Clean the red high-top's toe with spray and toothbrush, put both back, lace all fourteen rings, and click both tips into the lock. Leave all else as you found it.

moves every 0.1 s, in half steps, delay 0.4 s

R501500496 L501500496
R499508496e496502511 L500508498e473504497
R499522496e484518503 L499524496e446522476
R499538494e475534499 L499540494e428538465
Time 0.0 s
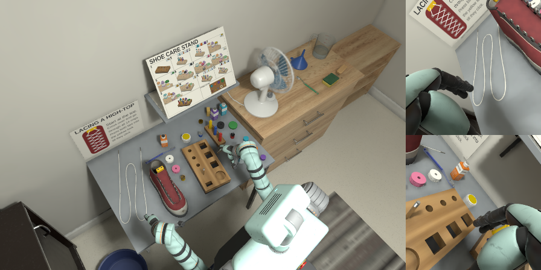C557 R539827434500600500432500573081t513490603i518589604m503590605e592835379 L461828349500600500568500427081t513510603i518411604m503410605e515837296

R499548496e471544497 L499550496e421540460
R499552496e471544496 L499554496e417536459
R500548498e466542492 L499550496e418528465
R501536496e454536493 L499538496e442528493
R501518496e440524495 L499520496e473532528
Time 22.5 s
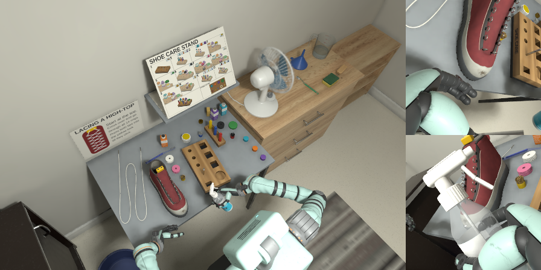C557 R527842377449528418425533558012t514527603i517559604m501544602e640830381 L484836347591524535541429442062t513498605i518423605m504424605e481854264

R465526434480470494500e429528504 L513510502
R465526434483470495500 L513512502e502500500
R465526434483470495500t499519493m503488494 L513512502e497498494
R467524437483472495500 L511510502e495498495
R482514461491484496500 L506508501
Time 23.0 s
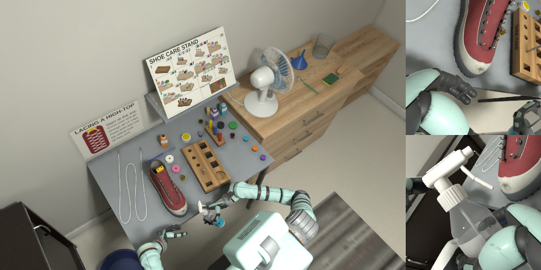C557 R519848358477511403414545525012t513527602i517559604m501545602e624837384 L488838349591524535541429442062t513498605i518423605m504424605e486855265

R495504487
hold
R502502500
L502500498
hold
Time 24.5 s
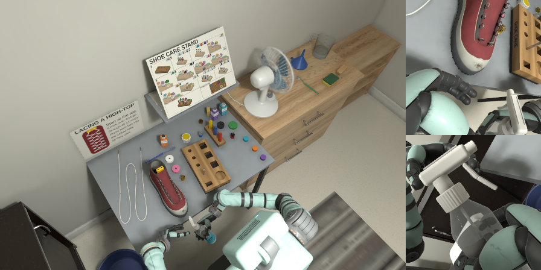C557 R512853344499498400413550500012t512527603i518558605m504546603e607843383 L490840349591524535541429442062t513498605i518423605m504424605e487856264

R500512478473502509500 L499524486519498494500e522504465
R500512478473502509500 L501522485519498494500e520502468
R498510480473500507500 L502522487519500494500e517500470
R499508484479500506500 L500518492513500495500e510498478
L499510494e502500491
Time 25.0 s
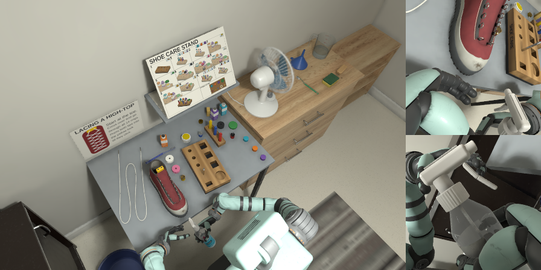C557 R512854341500484401411545493012t513527603i518558605m504546603e606846378 L490844348591518537539434436062t513498605i518423605m504424605e490856259

Le498500498
L502502500
hold
L511502502502500500500e496500499
L524504508e493500495
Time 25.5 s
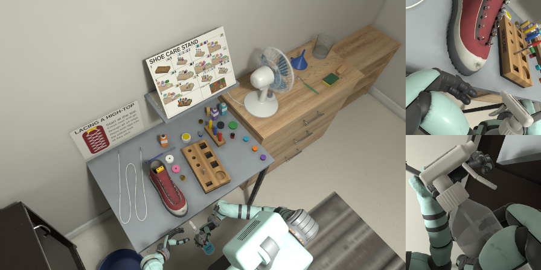C557 R512855338501467406409538486012t513527602i518558605m504546603e605851369 L490847346592510539537440429062t513498605i518423605m504424605e495857252

L535504512502502500500e498500500
L538504515e503500504
L538504515e498498502
L538504515502502498500e498500502
Rt503520493m500487493 L529504511
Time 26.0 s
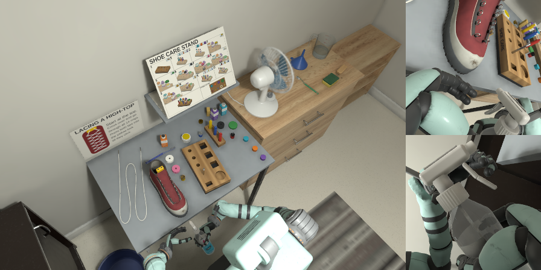C557 R511855338501467406409539486012t513527602i518558605m504546603e605851370 L494848347592510539537441428062t513498605i518423605m504424605e495857251

R500502498 L513502504
hold
hold
Lt500498500i500503500m500503500
Lt500493500i500509500m500508500
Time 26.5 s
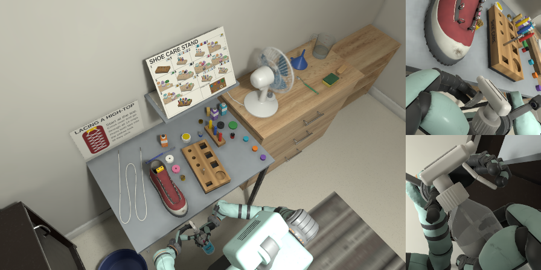C557 R512855338501467406409539486012t513527603i518558605m504545603e605851369 L503848351592508537535441427062t513498605i518423605m504424605e496857252

Lt500489500i500512500m500502500
Lt500489500i500512500m500499500
L502502498t500490500i500510500
Lt500498500i500502500m500503500
Lt500489498i499508498m500507499
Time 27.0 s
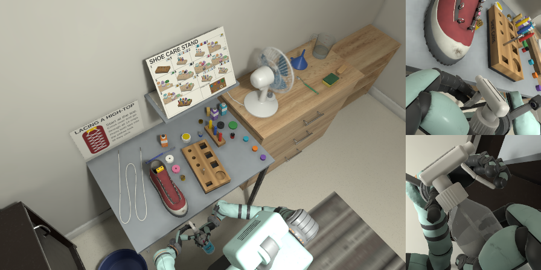C557 R511855338501467406409538486012t514527603i518559605m504545602e605851369 L503848351592508537535441427054t513494605i518429605m504426605e497857252

Lt501480496i499514497m500509499
Lt501478495i499515497m500508499
Rt501519492i499495499 Lt501476494i500518496m500509499
Lt501477494i500518496m500508499
Lt501478494i500518496
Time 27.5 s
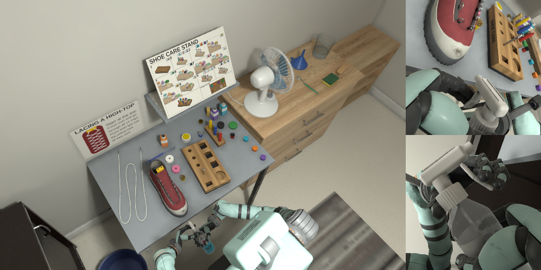C557 R511855338501467406409539486012t514528602i518559605m504545602e605851369 L503848351592508537535441427044t513488605i518435605m504428605e497857252

Lt501477494
Lt500482496i499512497m500503500
Lt500494499i499503499m500501500
Rt499518494 Lt500500499i500499500m500499500
Lt500501500i500498500m500498500
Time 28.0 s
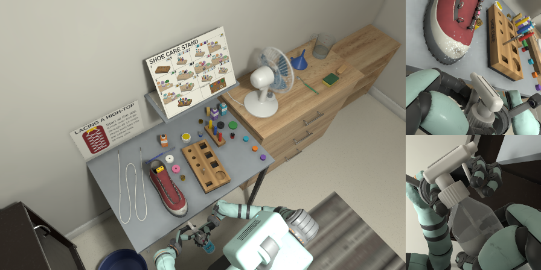C557 R511855338501467406409539485011t515529602i517559604m504545602e604851370 L503848351592508537535441427031t514483604i518441605m504437604e497857252

Lt501500500i500499500m500499500
Lt500499500i500499500m500499500
Lt500502500i500494500m500497500
Rt500519493i501497500 Lt500504500i500491500m500495500
Lt500504500i499491499m499496500
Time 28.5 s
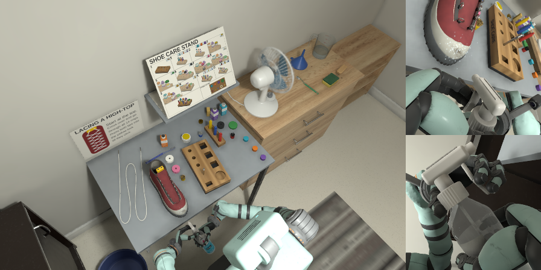C557 R511855338501467406409539485012t514528602i517559604m504545602e604851369 L503848351592508537535441427040t513488604i518438605m504433605e497857252

Lt500503500m499497500
Lt500501500i500499500
hold
Lm500501500
Li500501500m500502500
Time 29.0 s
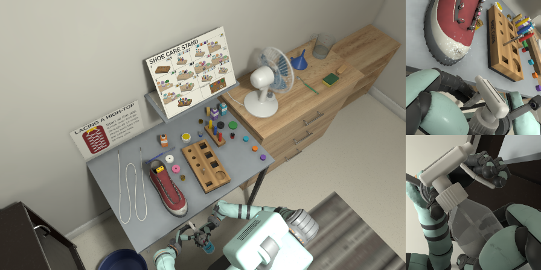C557 R511855338501467406409539486012t513528602i518559604m504545602e605851369 L503848351592508537535441427053t513492604i518428605m504425605e497857252

hold
Lt500496500i500503500m500503500
Lt500491500i500508500m500500501
Li500509500m500501500
Lt500492500i500504500m500504500
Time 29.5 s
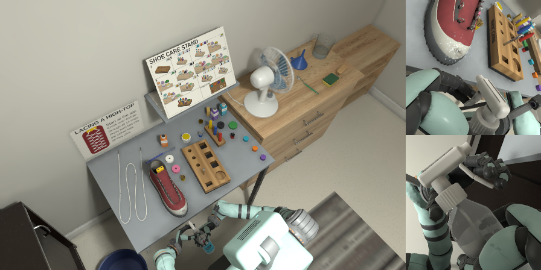C557 R511855338501467406409539486011t512528602i518559605m504545602e605851369 L503848351592508537535441427054t513493604i518428605m503425605e497857252

Lt501484498i499509499m500508499
Lt501476496i499513498m500510499
Li499513498
Lt501476494i500516497m501510499
Lt501477493i500516496m501509498
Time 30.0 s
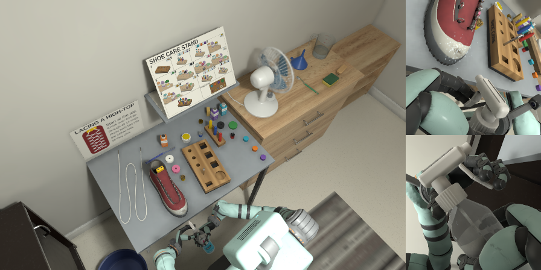C557 R511855338501467406409539486011t512528602i518559605m504545602e605851369 L503848351592508537535441427047t513489605i518433605m503426605e497857252

Rt501519493i500495500 Lt501477493i500516496
Lt500476493m500506499
L502502498m500505499
hold
L500502498t501476493
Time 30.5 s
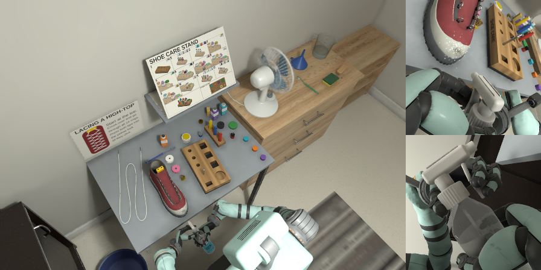C557 R511855338501467406409539485011t513529602i518560605m504545602e604851370 L503848351592508537535441427032t514482604i518439605m504436604e497857252

hold
Lt501479494i499512497m500504499
Lt500491498i500505499m500502499
Lt500501500i500499500m500499500
Lt500501500
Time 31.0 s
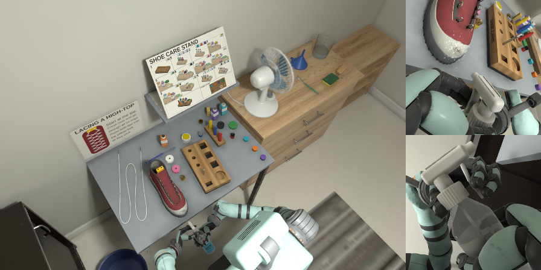C557 R511855338501467406409539485012t514528602i518560605m504545602e604851370 L503848351592508537535441427032t513482604i518440605m504436604e497857252

Lt500501500i500499500m500499500
Li500499500m500499500
Lt500501500i500496500m500498500
Lt500508500i500490500m500492500
Lt500512500i499485500m499488500
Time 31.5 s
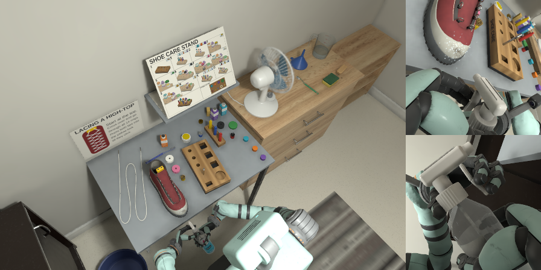C557 R511855338501467406409539485012t513528602i518560605m504545602e605851369 L503848351592508537535441427040t513488605i518437605m504433605e497857252

Lm499489500
Lt500504500i500496500m499494500
Li500501500m500502500
Lm500506500
Lt500499500
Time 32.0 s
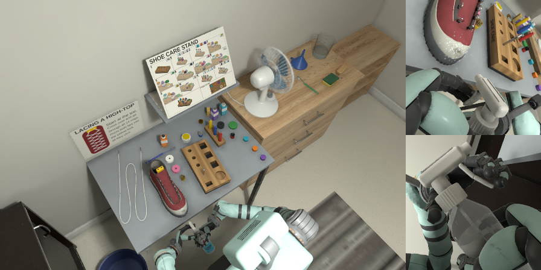C557 R511855338501467406409539486011t513528602i518559605m504545602e605851369 L503848351592508537535441427061t513497605i518424605m504421605e497857252

Li500501500
hold
L500502498
L478500490
L453498481
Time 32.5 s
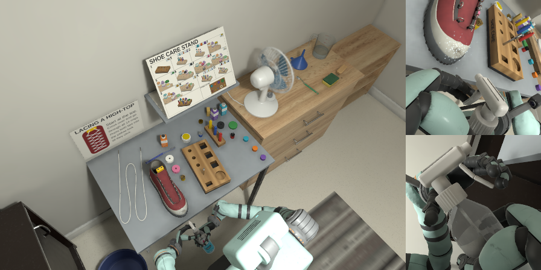C557 R511855338501467406409539486011t513528602i518559605m504545602e605851369 L503848351592508537535441427063t513498605i518423605m503423605e497857252

R502498502500502502500 L444496476
R506494509501506506500 L448492475e463490489
R513484526505514513500 L462484481
R521474545508520521500 L473478487
R524470552509524523500 L480476490
R524468552509526523500 L480476492
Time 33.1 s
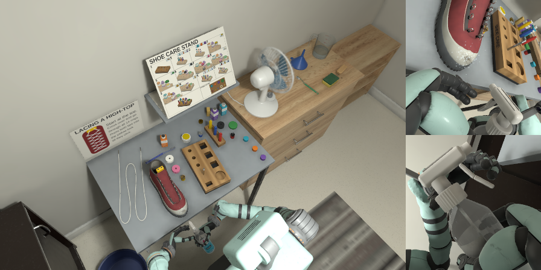C557 R512855338500467406408538486011t513528602i518559605m504545602e605851369 L495847348592508537535441427062t513498605i518424605m503423605e490855249

R524470552512526520500 L481478496502498502500
R524474552513526514500t503520492i499495499m500488495 L484480499504498501500
R526478552516528507500 L487482507509498502500
R528482552518530500500 L490484512511496504500e506506521
R528482552518530497500 L493486516513494504500
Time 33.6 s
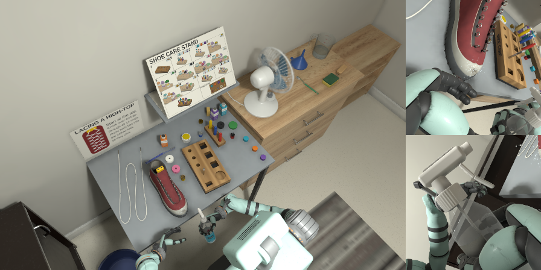C557 R516848350487473405402521507011t513528602i518559605m504545602e614851367 L486841345592509537535441427062t513498605i518424605m503423605e482853247

R528482552517528495500 L493486518513494506500
R528484552519530494500 L491486518513494506500
R526484550520530496500 L491484516513494504500
R526482550520530496500 L491486516513494504500
R526484550520530496500e531486492 L491486516513494504500
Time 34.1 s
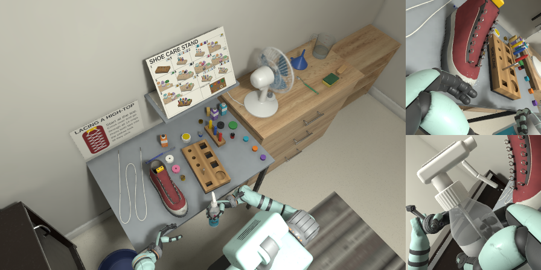C557 R523842365462488408408513536011t514529602i518558605m507545603e627848365 L483836347591508541539448424062t513498605i518424605m503423605e482853250

R526484550520530496500e529488490 L491484516513494504500
R526482548520530496500 L491484516513494504500
R526484548517530495500i499497500m498487493 L493488516511496504500
R526488548513532493500 L492490514509496504500
R523492546509532492500 L494492509509496502500
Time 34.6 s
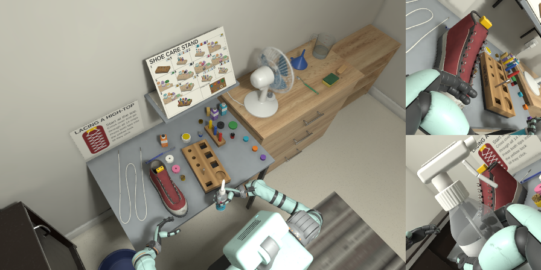C557 R529837381437507422423507563011t514528602i518558605m507545603e638843363 L480831353588506547545460420062t513498605i518424605m503423605e485855256

R523496546504534491500e517490493 L497496507509496502500
R523498546502536489500i501494499m502491496e508500486 L497498505507496503500
R523500546502534489500e497510482 L497498505504498501500
R521500547502534489500 L497498507504498501500e490496502
R519500547502536487500 L497498507507498503500e485496497
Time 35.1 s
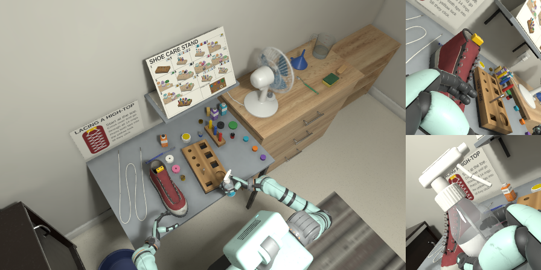C557 R536834396419521446445501583010t514529602i516559605m502542601e646839362 L478827358586505551550469419062t513498605i518424605m503423605e486856261

R521500547502536487500 L497498505506498501500
R521500547502536489500t501519492i501496499 L497498505504498501500
R521500547502536489500 L497498505505498503500
R519500547500536490500 L499498504507496503500
R519500547500538488500 L499498506506496501500
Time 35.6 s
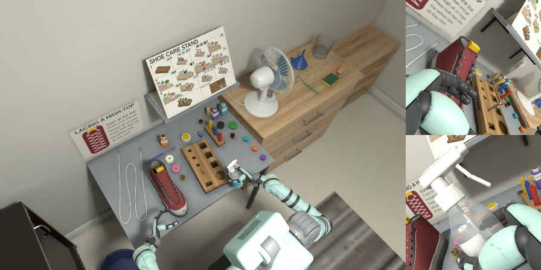C557 R542833411408531476475503597009t514529602i517558604m502542602e644842356 L477826360585504553552475418062t513498605i518424605m503423605e486855262

R519500547502538487500 L497498507504498501500e491496504
R517500548502536487500 L497498505504498501500e484496499
R517500548502536487500 L497498505506498501500e487496498
R517500548502536487500 L497498507507498503500
R517500548500536490500 L497498507507498503500
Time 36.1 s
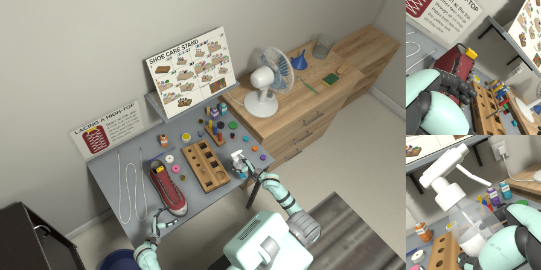C557 R548833426409540508509502600009t514529601i517558604m502542602e633850352 L476825362583502556555480419062t513498605i518424605m503423605e488856264

R517500548500536490500 L497498505504498501500
R515500548502536487500 L497498505504498501500e490498502
R513508544503536493500t500519493i500497501m502490495 L499498504504498501500e485496497
R510518539506534501500e463502511 L500500502504498501500e485496497
R509526535511532506500e485500509
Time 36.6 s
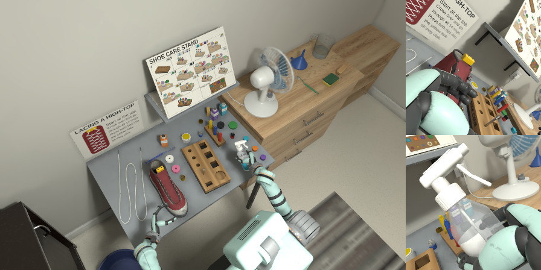C557 R554832442421548537542498591009t514529601i517558604m502542602e617854354 L475824365582501557557485419062t513498605i518424605m503423605e487855264

R507532535514532511500i500495499m499491495e489500506
R506536533515530513500e485498507
R506536531515530513500e481498508
R502540522517524515500i499498499m497491496e484500501
R500544510521516516500e488504488
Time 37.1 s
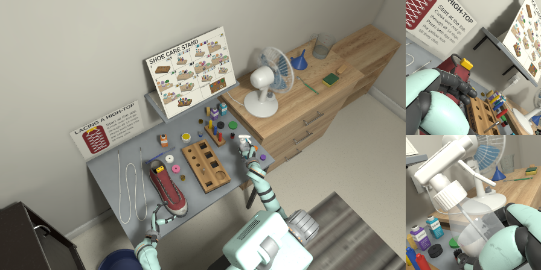C557 R559835455438547563569493572010t513529602i518559605m506543602e607855357 L475824366581500558558488419062t513498605i518424605m503423605e485855263

R500548502523510516500e488506482
R502548498523506514500i500496500m503490495e489504484
R499532496516504509500
R497512496
hold
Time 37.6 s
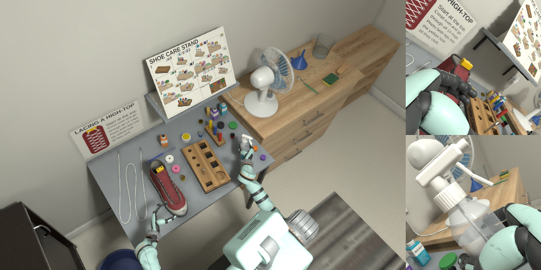C557 R561845463450526583585494553009t512529601i517558604m502543601e604856357 L475824366581500558558488419062t513498605i518424605m503423605e485855263

hold
hold
hold
hold
R502500498
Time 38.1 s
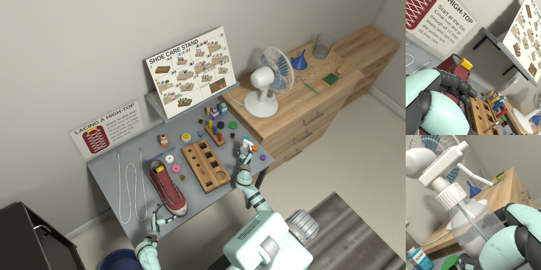C557 R561851464452513587587494549009t512529601i517559605m502542601e603856354 L475824366581500558558488419062t513498605i518424605m503423605e485855263

hold
hold
hold
R499502496
R499506494504498501500
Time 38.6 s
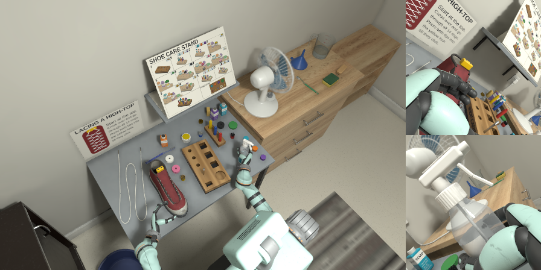C557 R561851464452513587587494549009t512529601i517559605m502542601e603856354 L475824366581500558558488419062t513498605i518424605m503423605e485855263

R499508494
R501510496504500501500e489502494
R501510496506502501500e473504485
R501508494e463504479
R499508494502500500500t501519492m502492496e472502483
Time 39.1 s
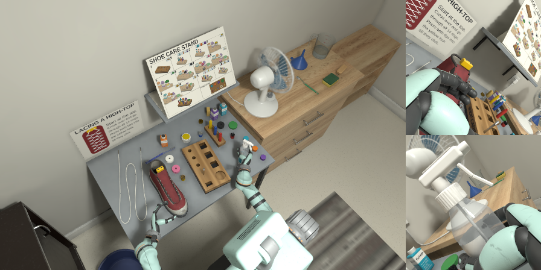C557 R561851463451511586587494550009t512529601i517559605m502542601e603856353 L475824366581500558558488419062t513498605i518424605m503423605e485855263

R500502500500500500500e501500504
R500500502498500500500
hold
hold
hold
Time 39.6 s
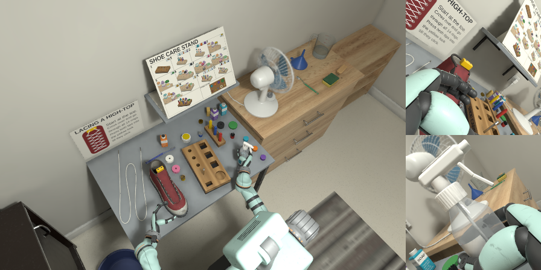C557 R561852462451508587587492549009t513529601i517559605m502542601e598857349 L475824366581500558558489419062t513498605i518424605m503423605e485855263

hold
R500502500t501517494m501492497
R500504500t500508498i500498500m501496499
R502504498t500499500i500501500m500500499
Rm500501499
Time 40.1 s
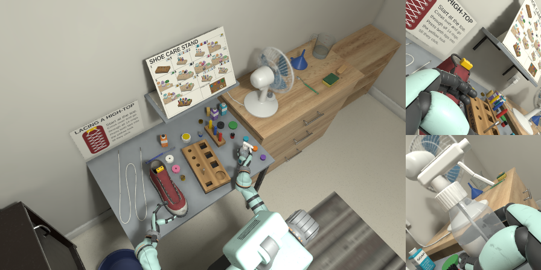C557 R561853462451509587587493549009t512530601i517559605m503543601e599857350 L475824366581500558558488419062t513498605i518424605m503423605e485855263

Rt500500499i500502500m500501499
R500504500t500500499i500502500m500502500
Rt499498500i500504500m500504500
Rt499488502i500511500m499517502
Rt500479503i500519500m500522504
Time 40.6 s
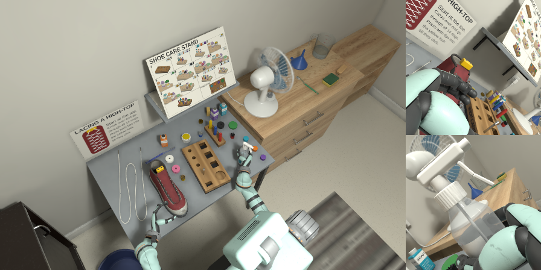C557 R561853462451509587587492549013t513527602i517560605m503544601e599857350 L475824366581500558558489419062t513498605i518424605m503423605e485855263

Rt500477502i500519500m500524503
Rt500478501i500517499m501524502
Rt500485500i500509499m501519500
hold
Ri500500501
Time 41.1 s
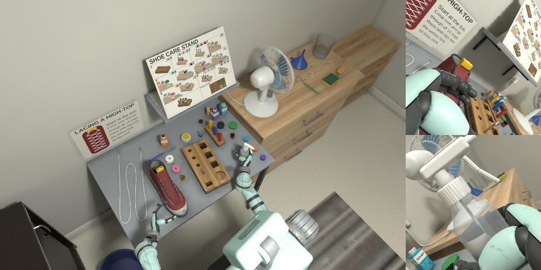C557 R561853463451509587587492549036t512517603i517572605m502558603e599857350 L475824366581500558558488419062t513498605i518424605m503423605e485855263

Ri500498501m500502500
Rt500499500i500497501
Ri500497501
hold
hold
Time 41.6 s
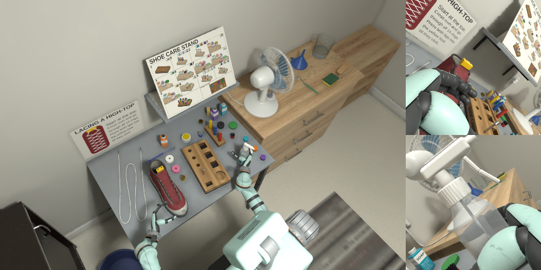C557 R561853463451509587587492549080t512494604i518589604m504584605e599857350 L475824366581500558558488419062t513498605i518424605m503423605e485855263

R507500484
R518496466
R526494454
R527496450
R530494443
